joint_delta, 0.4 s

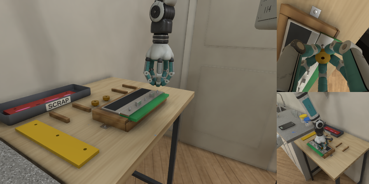R joints 34 41 121 0 19 -167, 410 -238 89, -1 0 -100, -68 74 1, 24, tips 0 -20 146, 18 -6 145, 11 16 146, -12 16 146, -18 -6 145. Torso joints 882. Base. Camera 368 396 258, 18 -93 -32, -98 -20 3

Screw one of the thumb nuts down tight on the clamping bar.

R499519494500486502485t500512494i487505493m492486491r509486492l515504492
